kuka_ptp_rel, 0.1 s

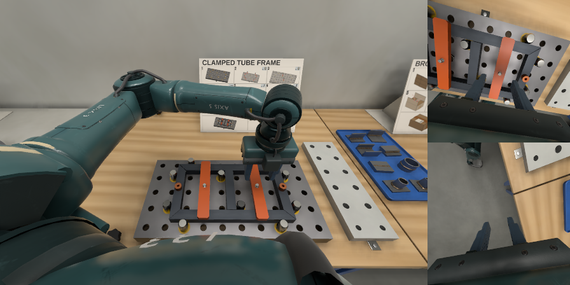R joints 82 94 -81 111 -89 90 -91, 339 -469 992, 0 1 -100, 95 31 0, 38. L joints 82 22 -83 109 -95 96 111, 382 27 979, 0 0 -100, 41 -91 0, 54. Torso joints 420. Base. Head 24 45. Camera 103 33 1351, 64 29 -71, 41 -91 0

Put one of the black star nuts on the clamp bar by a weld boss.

R: PTP_REL {A1 -0.01, A2 0.08, A3 -0.01, A4 0.01, A5 0.02, A6 -0.05, A7 -0.08}
L: PTP_REL {A1 0.02, A2 -0.06, A3 0.00, A4 0.03, A5 0.00, A6 0.03, A7 0.09}
SET_base({forward -0.4, left 1.3, turn_left 1.04})
